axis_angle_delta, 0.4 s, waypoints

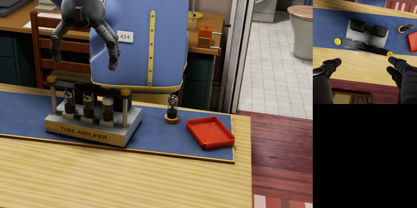R 681 -130 271, 0 0 -100, 10 99 0, 131, tips 0 -78 176, 15 75 178, -15 75 178. Camera 1725 33 725, -87 3 -49, 1 100 5

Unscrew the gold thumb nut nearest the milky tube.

position: 0.0 0.1 -0.1; rotation: 0.02 0.02 -1.00 5.6; gripper: 10.3; thumb: 0.0 1.1 0.0; index: 0.0 -1.9 0.0; middle: 0.0 -1.9 0.0
